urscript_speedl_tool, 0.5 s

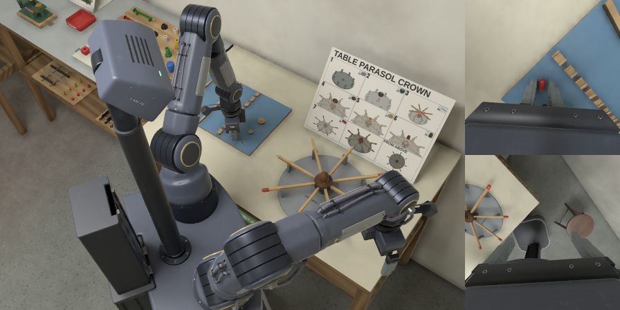R 243 1032 501, 0 100 0, 20 0 -98, 110. L -101 1341 1103, 0 100 0, -3 0 100, 21. Base. Camera 1364, -6 80 60, 100 8 0

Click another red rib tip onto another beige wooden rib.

speedl(in_tool([0.000, 0.000, 0.000, 0.00, 0.00, 0.00]), a=5) # right
rq_move(0) # right
speedl(in_tool([-0.002, 0.000, -0.013, 0.00, -0.01, 0.02]), a=5) # left
rq_move(255) # left
set_base([0.000, 0.000, 0.000])
